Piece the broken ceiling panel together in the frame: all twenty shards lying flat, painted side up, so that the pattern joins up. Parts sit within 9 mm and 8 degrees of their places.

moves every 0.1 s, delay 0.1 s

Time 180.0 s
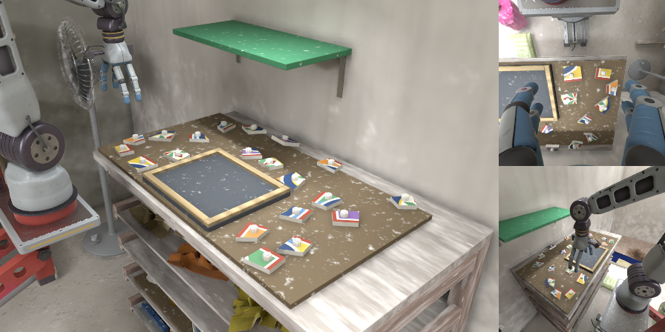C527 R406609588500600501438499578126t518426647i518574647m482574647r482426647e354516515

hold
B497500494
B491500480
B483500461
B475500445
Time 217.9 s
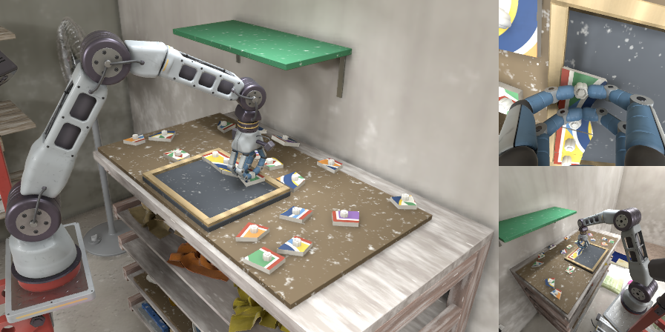C527 R499662554498600503436501423014t518485630i518515630m482506630r482494630e418566521

hold
Rt500508496i500487493m500489493r500511493
Rt500503499i500495498m500496498r500504498
R500499500t500499500i500500501m500500501r500500501
R500497500i500501500m500501500r500499500
R500493500t500499500
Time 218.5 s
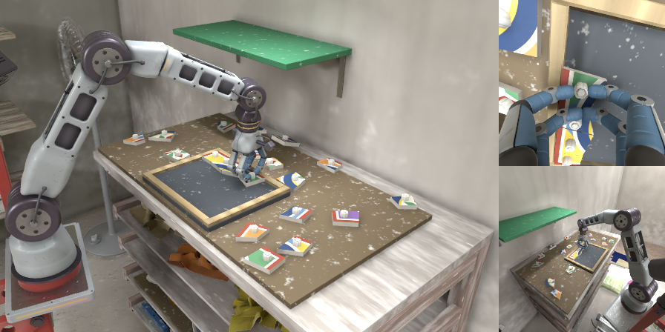C527 R499661554498600503436501423017t518483631i518516631m482507631r482493631e418566521

R500489498t500499499i500501499m500501499r500499499
R501482489t500497499i500503499m500503499r500497499
R503479477t500494500i500506500m500509500r500491500
R504482460t500492501i500509500m500515500r500485500
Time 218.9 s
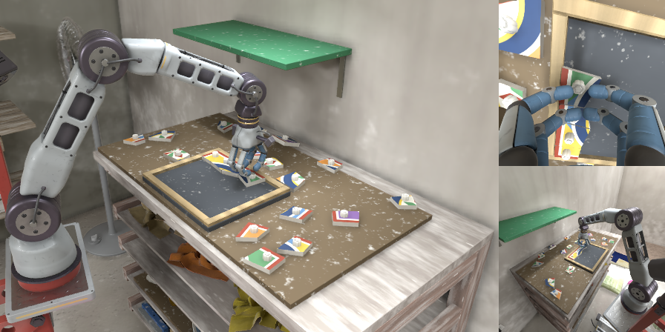C527 R500655550498600503436501423023t518480630i518519630m482510630r482490630e416565519

R505491448t500493500i500509500m500515501r500485501
R505497440499501500500t500496500i500506500
R506499439t500499500i500502500
R506500439499501500500t500501500i500499500
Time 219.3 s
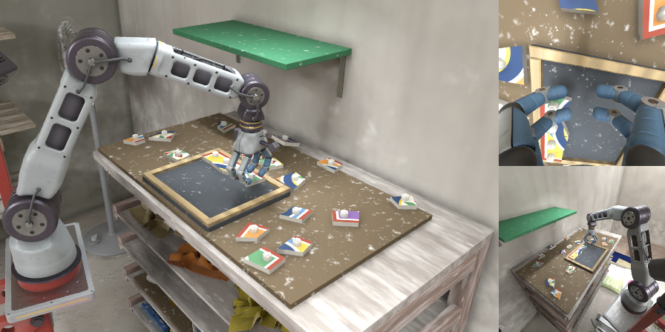C527 R502653527499600502436501423037t518473631i518527631m482524631r482476631e414563510

R506500439499501500500
R506500439499501499500
R506500439499501499500
R506500439
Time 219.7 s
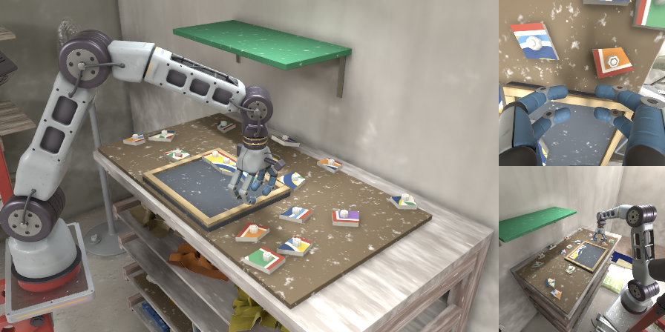C527 R504652503499600502435501424035t518474631i518525630m482525631r482475631e414562502

R506501439499501500500
R506503440499501500500
R506507442499501500500
R505511450
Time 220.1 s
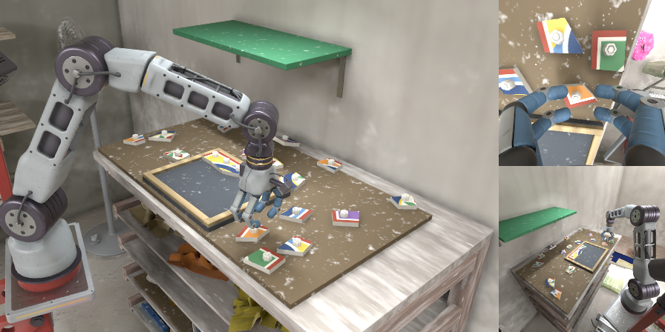C527 R506654478500600501434501425035t518474631i518525630m482525631r482475631e418565493

R503516461
R502516477499501499500
R502513489
R501507497
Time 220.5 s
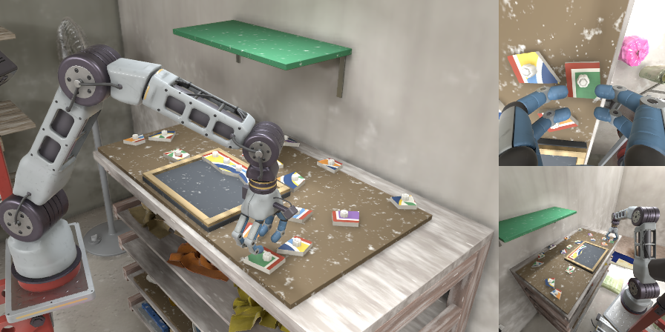C527 R507660467500600500433500426035t518474631i518525630m482525631r482475631e421567488

R500503499
hold
hold
R500500501
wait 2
R500500501
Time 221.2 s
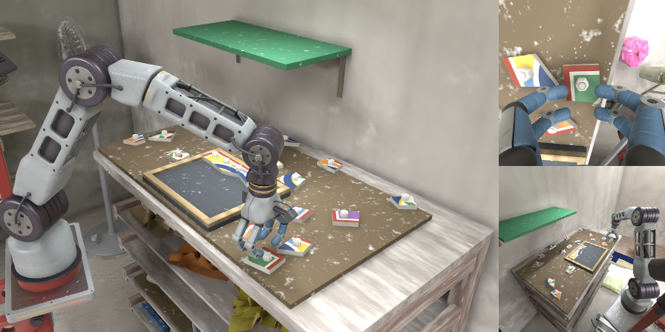C527 R507660467500600500433500426035t518474631i518525630m482525631r482475631e421567488

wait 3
R500505500t500504500i500497500m500496500r500504500
R500510499t500506500i500495500m500495500r500505500
R500513499m500495500r500505500
R500511499i500495500m500495500r500505500
